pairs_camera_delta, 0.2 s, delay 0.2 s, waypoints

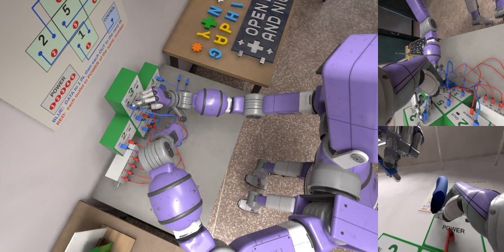R -189 -70 799, -93 32 -18, 6 -35 -93, 1, tips 16 36 125, 16 59 126, 7 45 63, -10 43 56. L -90 38 774, -50 -1 86, -78 43 -45, 3, tips 14 -35 124, 16 -59 126, 6 -45 63, -10 -44 55. Base. Camera 1094, -1 -36 -93

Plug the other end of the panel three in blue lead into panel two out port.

R: position x=-4 y=-4 z=+1 rotation rx=-0.1 ry=+0.3 rz=-0.6 grip=-1 thumb thumb_x=+1 thumb_y=+21 thumb_z=-8 index index_x=+3 index_y=-21 index_z=-8 middle middle_x=+0 middle_y=+0 middle_z=+0 ring ring_x=+0 ring_y=+0 ring_z=+0 | L: position x=+0 y=-1 z=+0 rotation rx=+0.1 ry=-0.1 rz=-0.1 grip=-3 thumb thumb_x=+1 thumb_y=-12 thumb_z=-4 index index_x=+2 index_y=+12 index_z=-4 middle middle_x=+0 middle_y=+0 middle_z=+0 ring ring_x=+0 ring_y=+0 ring_z=+0 | base forward=+0 left=+0 turn_left=+0.0
